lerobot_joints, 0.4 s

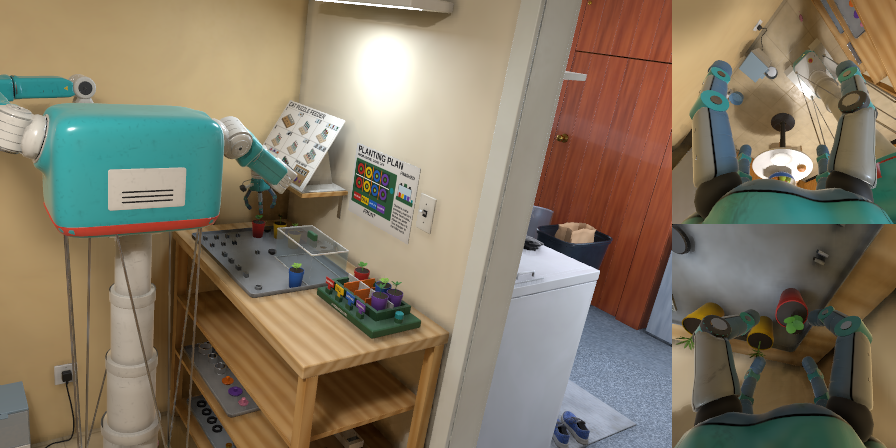R joints 24 53 -8 68 43 -89 18, 457 -609 138, 5 -17 -98, 91 -40 12, 70, tips 0 -42 123, 42 0 123, 0 42 123, -42 0 123. L joints 92 34 -71 97 -83 92 -8, 416 51 365, 0 0 -100, 0 -100 0, 126, tips 0 73 123, 73 0 123, 0 -73 123, -73 0 123. Torso joints 668. Base. Camera -1573 418 872, 78 -54 -32, -53 -84 12
{"right_j1.pos": 24.3, "right_j2.pos": 52.8, "right_j3.pos": -7.8, "right_j4.pos": 67.6, "right_j5.pos": 43.2, "right_j6.pos": -89.3, "right_j7.pos": 17.9, "right_grip.pos": 56, "right_thumb_x.pos": 0.0, "right_thumb_y.pos": -42.0, "right_thumb_z.pos": 123.1, "right_index_x.pos": 41.6, "right_index_y.pos": 0.0, "right_index_z.pos": 122.8, "right_middle_x.pos": 0.0, "right_middle_y.pos": 41.9, "right_middle_z.pos": 123.1, "right_ring_x.pos": -42.0, "right_ring_y.pos": 0.0, "right_ring_z.pos": 123.2, "left_j1.pos": 92.0, "left_j2.pos": 34.1, "left_j3.pos": -70.8, "left_j4.pos": 97.4, "left_j5.pos": -82.8, "left_j6.pos": 92.3, "left_j7.pos": -7.9, "left_grip.pos": 100, "left_thumb_x.pos": 0.0, "left_thumb_y.pos": 72.7, "left_thumb_z.pos": 123.1, "left_index_x.pos": 72.8, "left_index_y.pos": 0.0, "left_index_z.pos": 123.1, "left_middle_x.pos": 0.0, "left_middle_y.pos": -72.8, "left_middle_z.pos": 123.1, "left_ring_x.pos": -72.8, "left_ring_y.pos": 0.0, "left_ring_z.pos": 123.1, "t1.pos": 667.8, "forward.pos": 0.0, "left.pos": 0.0, "turn_left.pos": 0.0}

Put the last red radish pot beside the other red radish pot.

{"right_j1.pos": 29.2, "right_j2.pos": 50.4, "right_j3.pos": -9.9, "right_j4.pos": 57.8, "right_j5.pos": 41.4, "right_j6.pos": -85.0, "right_j7.pos": 14.3, "right_grip.pos": 56, "right_thumb_x.pos": 0.0, "right_thumb_y.pos": -42.2, "right_thumb_z.pos": 123.1, "right_index_x.pos": 42.0, "right_index_y.pos": 0.0, "right_index_z.pos": 122.9, "right_middle_x.pos": 0.0, "right_middle_y.pos": 42.2, "right_middle_z.pos": 123.2, "right_ring_x.pos": -42.4, "right_ring_y.pos": 0.0, "right_ring_z.pos": 123.2, "left_j1.pos": 91.9, "left_j2.pos": 34.1, "left_j3.pos": -70.8, "left_j4.pos": 97.3, "left_j5.pos": -82.7, "left_j6.pos": 92.3, "left_j7.pos": -8.0, "left_grip.pos": 100, "left_thumb_x.pos": 0.0, "left_thumb_y.pos": 72.7, "left_thumb_z.pos": 123.1, "left_index_x.pos": 72.8, "left_index_y.pos": 0.0, "left_index_z.pos": 123.1, "left_middle_x.pos": 0.0, "left_middle_y.pos": -72.8, "left_middle_z.pos": 123.1, "left_ring_x.pos": -72.8, "left_ring_y.pos": 0.0, "left_ring_z.pos": 123.1, "t1.pos": 667.8, "forward.pos": 0.0, "left.pos": -0.1, "turn_left.pos": 0.0}
